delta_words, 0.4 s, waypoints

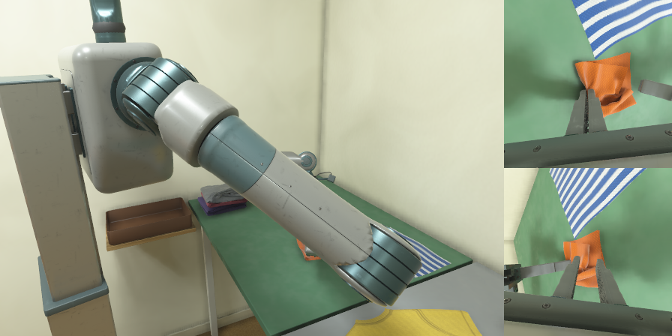R 200 587 926, 24 72 65, -23 70 -68, 31. L 192 618 1039, 4 91 -40, 9 -41 -91, 3. Base. Camera 1414, -1 33 94, 100 3 0

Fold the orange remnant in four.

R right 1 down 6 away 12 tipaway 1 cw 1 tipleft 1 L right 0 tipaway 0 close 3 B500500500
